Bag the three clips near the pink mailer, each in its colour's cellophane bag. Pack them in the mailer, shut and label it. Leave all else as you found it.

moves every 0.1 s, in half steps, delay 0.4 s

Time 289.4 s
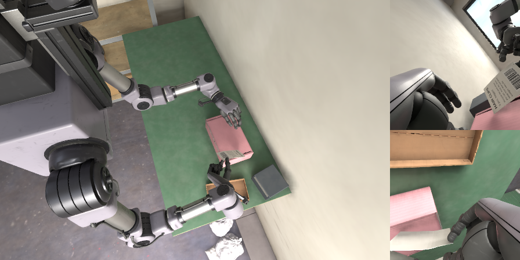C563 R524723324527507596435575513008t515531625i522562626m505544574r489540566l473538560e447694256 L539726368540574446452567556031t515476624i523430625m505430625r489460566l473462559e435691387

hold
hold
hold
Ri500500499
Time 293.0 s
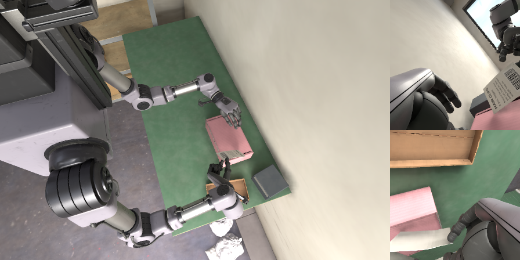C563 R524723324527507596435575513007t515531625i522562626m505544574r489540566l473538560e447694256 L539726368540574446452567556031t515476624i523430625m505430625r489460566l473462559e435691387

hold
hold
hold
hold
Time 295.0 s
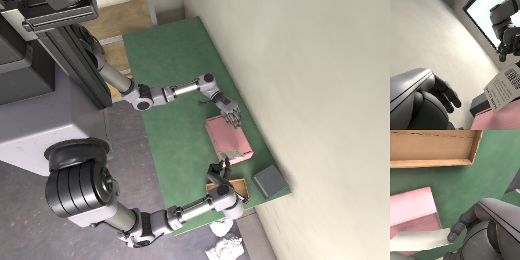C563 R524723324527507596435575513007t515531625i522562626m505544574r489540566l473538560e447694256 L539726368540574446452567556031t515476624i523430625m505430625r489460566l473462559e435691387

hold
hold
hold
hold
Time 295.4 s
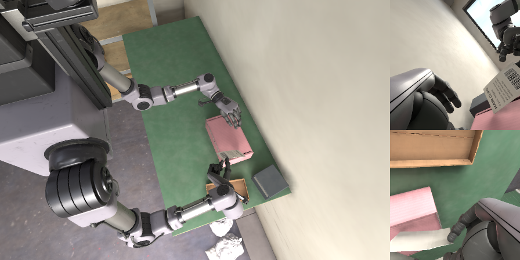C563 R524723324527507596435575513007t515531625i522562626m505544574r489540566l473538560e447694256 L539726368540574446452567556031t515476624i523430625m505430625r489460566l473462559e435691387

hold
hold
hold
hold
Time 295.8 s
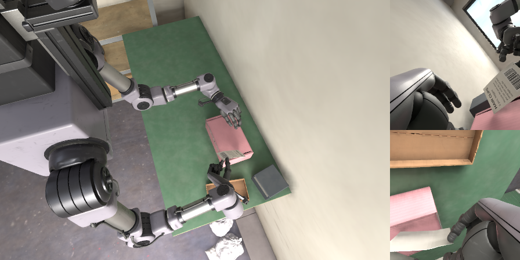C563 R524723324527507596435575513007t515531625i522562626m505544574r489540566l473538560e447694256 L539726368540574446452567556031t515476624i523430625m505430625r489460566l473462559e435691387

Ri500500499
hold
hold
hold
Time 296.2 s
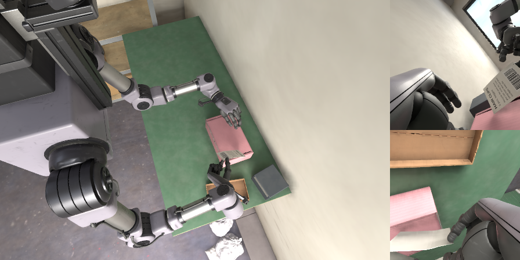C563 R524723324527507596435575513007t515531625i522562626m505544574r489540566l473538560e447694256 L539726368540574446452567556031t515476624i523430625m505430625r489460566l473462559e435691387

hold
hold
Ri500501501
hold
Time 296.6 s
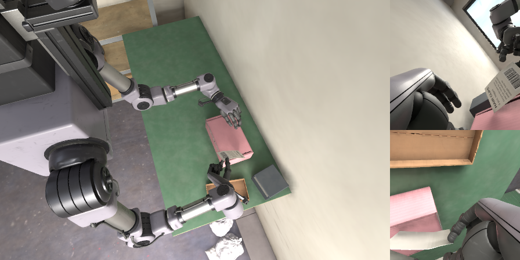C563 R524723324527507596435575513007t515531625i522562625m505544574r489540566l473538560e447694256 L539726368540574446452567556031t515476624i523430625m505430625r489460566l473462559e435691387

hold
hold
Ri500499500
hold
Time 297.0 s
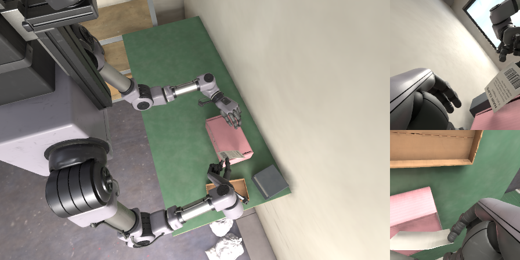C563 R524723324527507596435575513008t515531625i522563625m505544574r489540566l473538560e447694256 L539726368540574446452567556031t515476624i523430625m505430625r489460566l473462559e435691387

hold
hold
R502498506502500502500 L506496502
R503496512506498504500 L512494503
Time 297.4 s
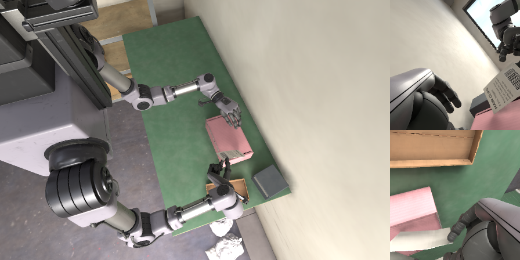C563 R524723324527507596435575513008t515531625i522562626m505544574r489540566l473538560e447694256 L539726368540574446452567556031t515476624i523430625m505430625r489460566l473462559e435691387

R507492519508498505500 L518490505
R506490525510500507500 L520488505
R508492533511500511500 L518488505
R509494537513498513500 L514492505
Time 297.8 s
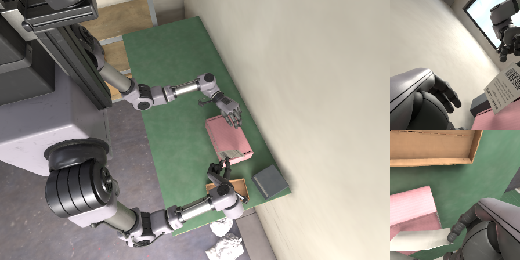C563 R524723324527506596434574514007t515531625i522562626m505544574r489540566l473538560e447694256 L539725369540574446452567556031t515476624i523430625m505430625r489460566l473462559e435691387

R511498541515498513500 L508496503
R513504545515498515500
R513506547517498517500i500499499
R513508549517498517500
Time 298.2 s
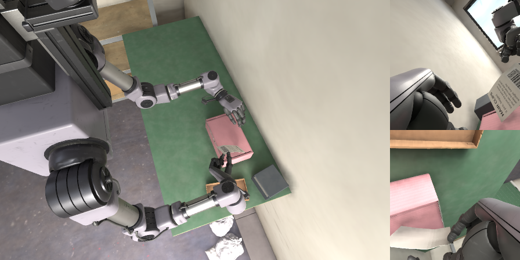C563 R525721331526500597429568519007t515531625i522562626m505544574r489540566l473538560e450695260 L543723370540574446452567556031t515476624i523430625m505430625r489460566l473462559e439689388

R511510545515500515500
R509512539513500513500i500501500 L500500500500502500500
R508514529511498509500
R506516523508498507500
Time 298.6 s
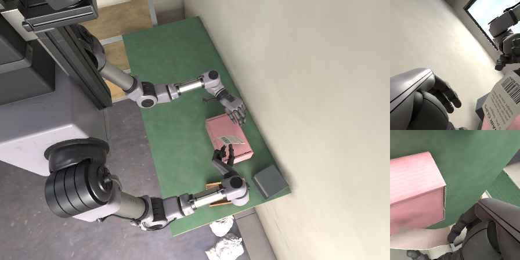C563 R528721341525491596421556526007t515531625i522561625m505544574r489540566l473538560e456694268 L544723370540574446452567557031t515476624i523430625m505430625r489460566l473462559e440689389

R503518514504500506500
R499518510504500504500
R496516504i500500501
R494516500
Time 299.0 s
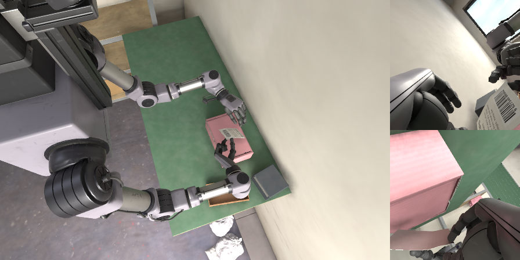C563 R530723348525483595417547530007t515531625i522562625m505544574r489540566l473538560e462693275 L544723370540574445453567557031t515476624i523430625m505430625r489460566l473462559e440688389

R494514498
R498508498
R500504500
hold
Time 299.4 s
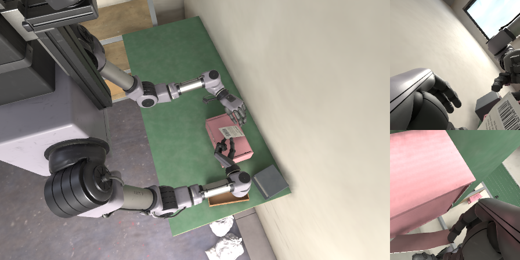C563 R530727350525482595416544531008t515531625i522562626m505544574r489540566l473538560e465692277 L544723370540574445453567557031t515476624i523430625m505430625r489460566l473462559e440688389

hold
hold
hold
Ri500500499
